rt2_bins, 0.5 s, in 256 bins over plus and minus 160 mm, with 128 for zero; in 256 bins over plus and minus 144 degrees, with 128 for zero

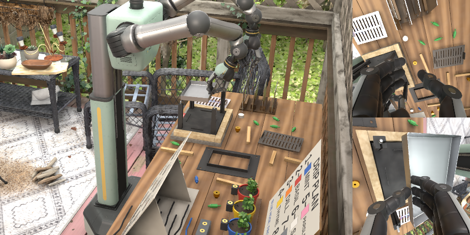R 437 -26 219, -46 -1 -89, -89 -1 46, 0, tips 0 -9 143, 23 6 146, 0 6 146, -23 6 146. L 578 116 315, 0 0 -100, 92 -38 0, 23, tips 0 21 145, 23 -19 146, 0 -19 146, -23 -19 146. Base. Camera 801 -1949 1113, -24 85 -47, 96 28 2

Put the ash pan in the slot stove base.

0 141 141 66 128 127 128 255 128 128 128 128 128 128 128 128 128 128 128 128 128 129 128 128 128 128 209 128 128 128 128 128 128 128 128 128 128 128 128 128 128 128
